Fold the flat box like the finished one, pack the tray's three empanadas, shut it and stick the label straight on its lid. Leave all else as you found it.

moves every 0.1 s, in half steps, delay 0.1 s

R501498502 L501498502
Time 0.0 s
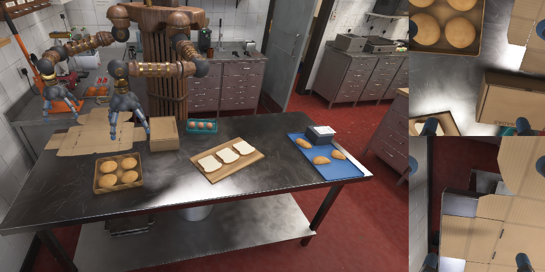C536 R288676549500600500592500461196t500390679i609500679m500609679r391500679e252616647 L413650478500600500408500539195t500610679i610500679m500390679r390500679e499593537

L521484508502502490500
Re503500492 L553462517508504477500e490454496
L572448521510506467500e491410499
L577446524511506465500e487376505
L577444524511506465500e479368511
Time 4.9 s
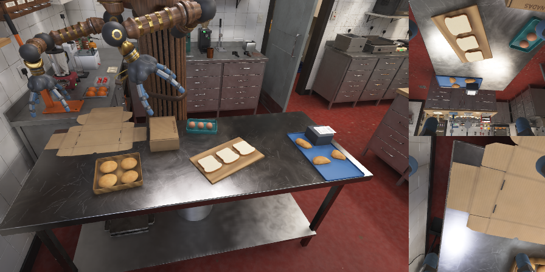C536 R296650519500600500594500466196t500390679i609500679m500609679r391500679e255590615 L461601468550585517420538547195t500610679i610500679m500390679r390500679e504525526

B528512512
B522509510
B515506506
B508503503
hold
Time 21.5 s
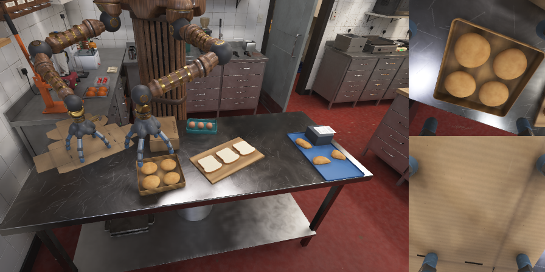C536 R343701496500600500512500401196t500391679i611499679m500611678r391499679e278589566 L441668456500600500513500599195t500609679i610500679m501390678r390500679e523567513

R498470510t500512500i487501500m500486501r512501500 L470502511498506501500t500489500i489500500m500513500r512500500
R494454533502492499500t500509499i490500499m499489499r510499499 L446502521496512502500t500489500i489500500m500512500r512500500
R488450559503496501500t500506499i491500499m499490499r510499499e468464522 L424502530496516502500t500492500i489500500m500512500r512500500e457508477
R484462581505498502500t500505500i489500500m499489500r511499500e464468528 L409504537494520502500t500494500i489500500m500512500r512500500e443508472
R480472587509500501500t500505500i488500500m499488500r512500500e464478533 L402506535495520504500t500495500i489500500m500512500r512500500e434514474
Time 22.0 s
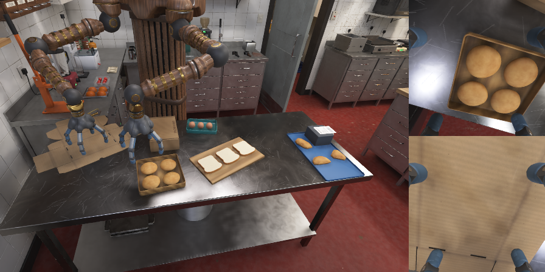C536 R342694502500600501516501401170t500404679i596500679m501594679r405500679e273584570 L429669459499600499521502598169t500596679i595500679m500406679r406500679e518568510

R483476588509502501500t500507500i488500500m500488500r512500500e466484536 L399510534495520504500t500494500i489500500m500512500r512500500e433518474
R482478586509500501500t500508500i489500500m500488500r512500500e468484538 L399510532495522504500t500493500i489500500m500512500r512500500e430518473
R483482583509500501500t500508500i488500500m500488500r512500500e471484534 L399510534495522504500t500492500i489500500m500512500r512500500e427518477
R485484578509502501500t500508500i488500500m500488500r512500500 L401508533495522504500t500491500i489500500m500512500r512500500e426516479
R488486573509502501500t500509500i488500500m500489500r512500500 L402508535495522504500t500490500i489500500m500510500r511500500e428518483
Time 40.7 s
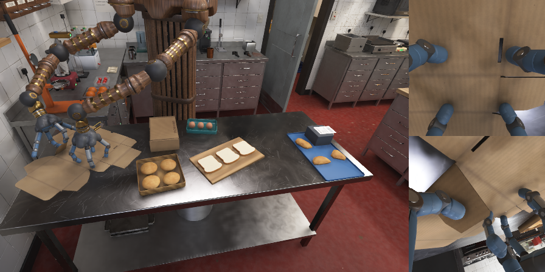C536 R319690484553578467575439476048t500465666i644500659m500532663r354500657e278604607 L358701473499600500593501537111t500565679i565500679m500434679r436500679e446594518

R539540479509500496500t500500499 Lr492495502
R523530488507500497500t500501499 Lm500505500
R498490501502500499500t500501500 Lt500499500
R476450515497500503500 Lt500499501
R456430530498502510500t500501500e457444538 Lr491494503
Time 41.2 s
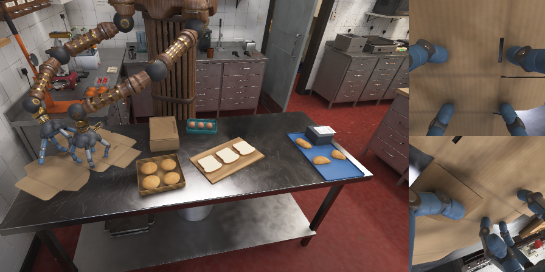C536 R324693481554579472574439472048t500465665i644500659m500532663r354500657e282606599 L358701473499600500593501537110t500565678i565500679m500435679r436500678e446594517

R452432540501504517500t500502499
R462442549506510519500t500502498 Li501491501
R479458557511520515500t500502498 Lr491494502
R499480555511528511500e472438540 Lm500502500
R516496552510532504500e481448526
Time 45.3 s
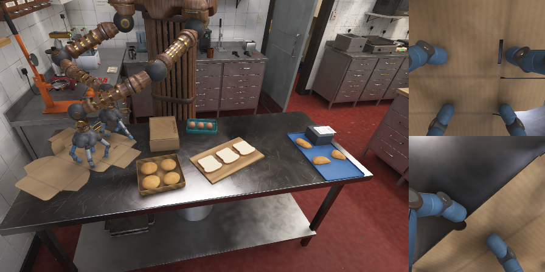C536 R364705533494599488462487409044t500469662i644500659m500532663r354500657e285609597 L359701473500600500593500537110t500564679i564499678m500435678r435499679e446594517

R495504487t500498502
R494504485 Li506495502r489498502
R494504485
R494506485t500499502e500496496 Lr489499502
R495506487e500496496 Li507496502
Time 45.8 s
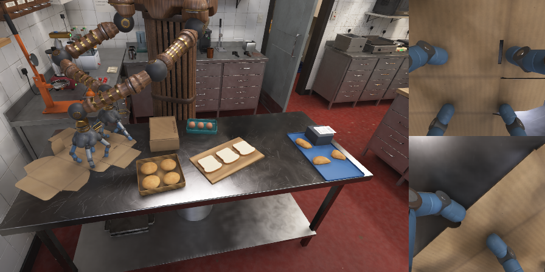C536 R363705531495599489462487409047t500466662i644500659m500532663r354500657e285609596 L359701473500600499593501537110t500565679i564499678m499435679r435499679e446594517

R495508489496500502500t500502502 Li507496503
R496508491 Lr490499502
Rt500504501 Li508496503m502500501r490500502
Rt500505501 Li508497503
R496508491 Lt500500499i509497503m502500500
R496506491t500506501
R496504491493500503500t500506500
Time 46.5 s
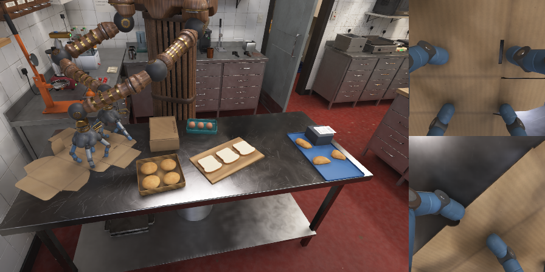C536 R363705530495599489462488408048t500465664i644500659m500532663r354500657e285608596 L358701473499600499593501537110t500565678i563499679m500435679r434499679e446594518

R496500491489500505500 Lt500500501i510497503m502499500r491500502
R497496493482502508500t500507499 Lt500500501
R497490493476500510500t500507498 Lm501499500
R498488494474500511500t500508496 Li511497502r491500502
R498488494474500511500t500509495e497504508
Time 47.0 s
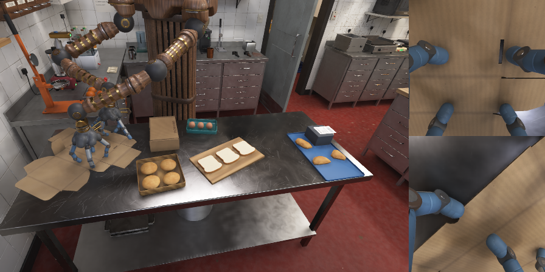C536 R363702530490597476463474411049t500464667i644500659m500532663r354500657e284608598 L358701473499600500593501537110t500565679i563499679m501435679r434500679e446594518

R499484494474500511500t500510495e498502505 Lm499500500
R499482492474500511500t500511494 Li512498503r492500502
R498482490474500511500
R497482488476502510500t500512493
R498480486475502508500t500512494
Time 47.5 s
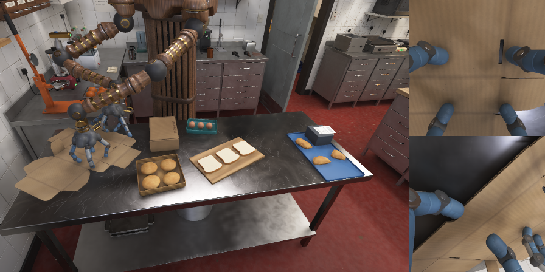C536 R363698531481588456467453418049t500464666i644500659m500532663r354500657e284610601 L358701473500600500593501537110t500565679i563499679m501435679r434500679e445594518

R498480486475500508500t500512494 Li514499503
R499484492482500508500t500501499e503502497 Li515500503r494501502
R499484494485500506500t500494502
R499484494489500505500t500493502 Li515501502m499500500
R499484494491500504500 Li515501502r494500502
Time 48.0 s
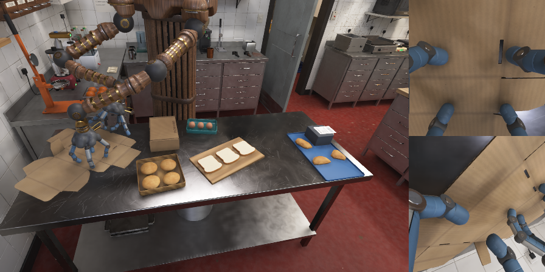C536 R362693527476578442470437428042t500471662i644500659m500532663r354500657e284612601 L358701473499600500593501537110t500565679i563498679m501435679r434500679e446594517

R498484490493500503500 Li516501502
R495486489495500504500t500499500
R495486489495500504500 Li516502502r495500502
R497486488 Lt500500499i517502502
R496486486
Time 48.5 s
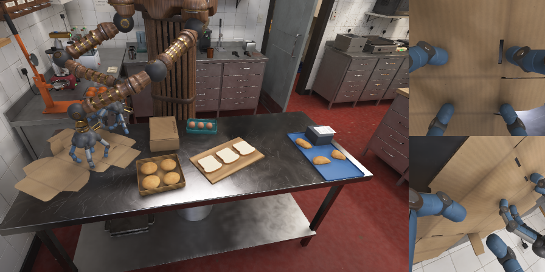C536 R361688524474574438472432432045t500468663i644500659m500532663r354500657e284611601 L358701473500600499593501538110t500565679i563499678m500435679r434500679e446594517

R496488486
R498492490 Lt500500501i517503503
Re500494496 Lt500500501i517503503
Li518503503
hold
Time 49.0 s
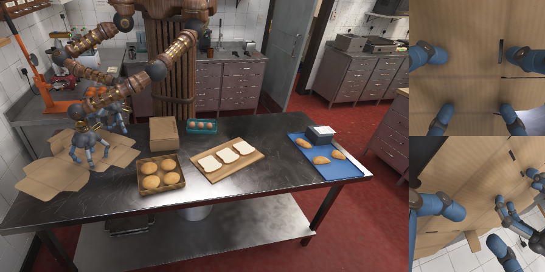C536 R360686522474573437472432432045t500468663i644500659m500532663r354500657e284609600 L358701473500600499593501538110t500565679i564499678m500435679r435500679e446594517

Li518504503r495501502
hold
R503500501
hold
Li519504502
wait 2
R488496507507488497500 L507526512i519505502
R472490516516474496500 L507514512r495500502
R465486519518470497500e446404532 L505500513i518505502
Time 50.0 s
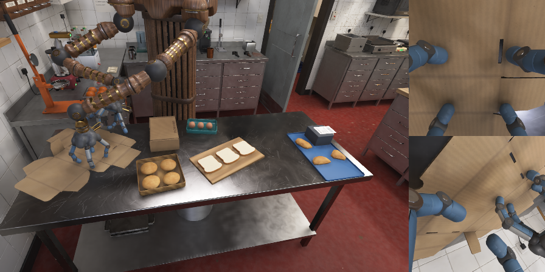C536 R359686523476575438474434430045t500468663i644500659m500532663r354500657e282607601 L358701473500600500593501538110t500565679i566499679m500435679r435500679e446594517

R466486521518470497500e453396527 L505490511
R467486520518468497500e459392526 L506480508i505501500r498502500
R470488521518468497500e469390520 L507472510i490497499r502501499
R468492522517468499500 L505478517i484496498r504500498
R466498521515468500500 L503488523i485497498
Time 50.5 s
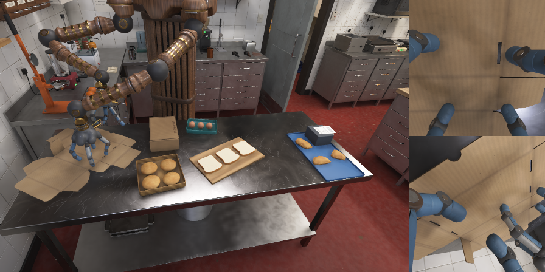C536 R350684528496585448496448415045t500468663i644500659m500532663r354500657e270579609 L359697475500600500593500537110t500565679i580503681m500435679r431500680e450591515

R463504520514468503500 L503494527r502500499
R463506520512466503500 L503496532500498500500r501500500
R463506520512466503500 L503498532
R466506521513466505500e517418473 L503498533
R466506521513466505500e518430475 L503498533
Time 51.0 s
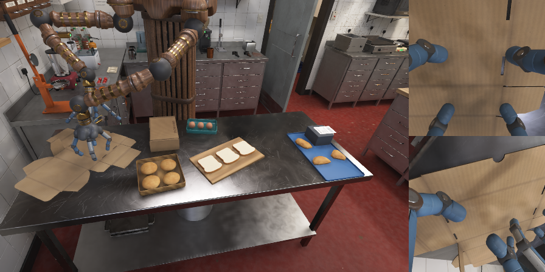C536 R340685534508591460525459412045t500468663i644500659m500532663r354500657e269554610 L359695482500600499592500538110t500565679i565500679m500435679r435500679e453590513

R466506521512468503500e518438477 L504498531
R466506521512468503500e526438465 L503498532e497496499
R467506520513466505500e534436453 L503498533
R467506519513466505500e541440443 L502498530500498500500
R467508519511468506500e540454446 L504500524
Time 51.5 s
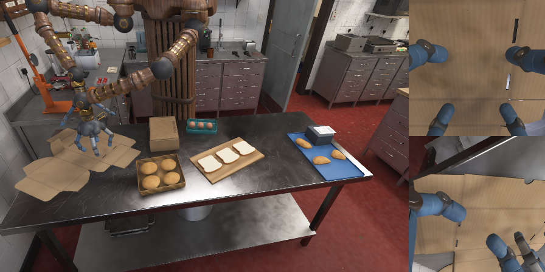C536 R330687540515595474554470421045t500468663i644500659m500532663r354500657e274537604 L359695491500600499592500538110t500565679i565500679m500435679r435500679e456588512

R469514520509468507500e523482466 L503504518
R472520521508466508500e503506488 L502506510
R474522520506464508500e496520495 L501510506
R474524522506464508500e493526499 L502512504
R476524519505466507500e489534505 L503512503
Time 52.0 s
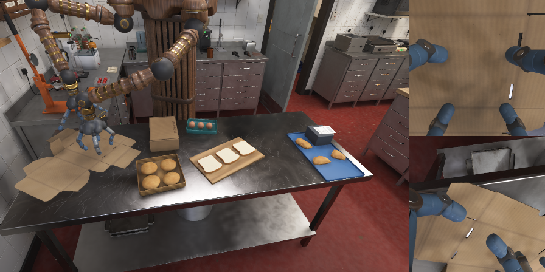C536 R320691545516598487578480441045t500468663i644500659m500532663r354500657e277533599 L359697494500600499592500539110t500565679i565500679m500435679r435500679e456589512

R477522518505468507500e481538517 L503514503
R484516513504476505500e483536516 L503520503
R493508509502486504500e491528508 L503524501
R497502503e495516504 L503526501
R501500502501500502500e499512498 L505536502i499498501r500499500
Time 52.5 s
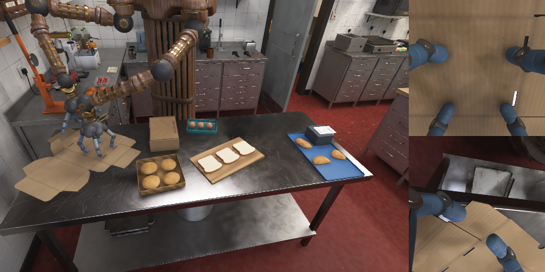C536 R315696549514599494592485463045t500468663i644500659m500532663r354500657e274540603 L359701494500600500592500539109t500565679i565501678m500436679r435501679e455591513

L504538500
R501502497 Lm501499501
Lr501498501
hold
Li499496502r501497502
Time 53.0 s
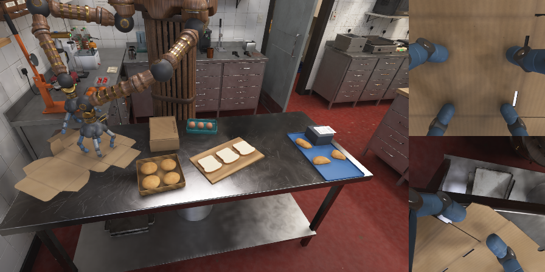C536 R314697550513599495592486463045t500468663i644500659m500532663r354500657e273541603 L359701494500600500592500539110t500565679i565502678m500436678r435502678e454592514

Lm501498502
Li498495502
R500496500 Lt500499500m501497502r501496502
hold
L505538502t500498500i498494502
hold
